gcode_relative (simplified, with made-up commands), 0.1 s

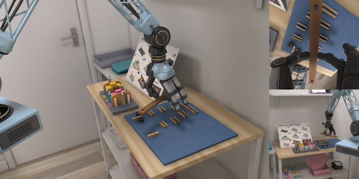R 611 -341 127, 0 0 -100, -9 -100 0, 22, tips 0 -25 157, 30 100 173, 0 20 160, -30 101 174. Camera -215 -858 633, 71 57 -42, 58 -81 -11

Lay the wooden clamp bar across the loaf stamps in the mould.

G91 G1 X5.7 Y21.6 Z1.4 A0.1 B0.1 C4.2 S6.9
